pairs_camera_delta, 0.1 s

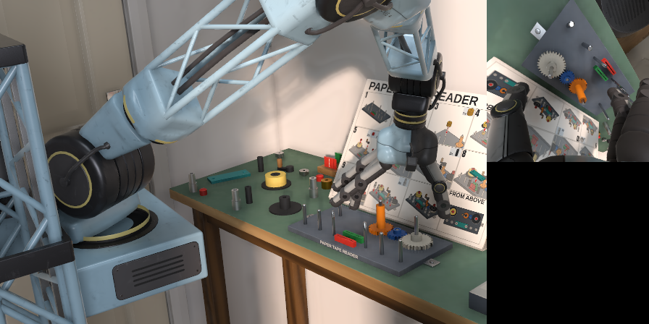R 310 84 1346, 0 89 46, -98 -8 16, 152, tips 0 -87 178, 30 125 157, 0 88 178, -30 125 157. Base. Camera 621, -9 -94 -32

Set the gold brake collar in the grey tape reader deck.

position x=+0 y=+0 z=+0 grip=+1 thumb thumb_x=+0 thumb_y=-5 thumb_z=-2 index index_x=+0 index_y=+0 index_z=+0 middle middle_x=+0 middle_y=+3 middle_z=-1 ring ring_x=+0 ring_y=-1 ring_z=+0 | base forward=+0 left=+0 turn_left=+0.0
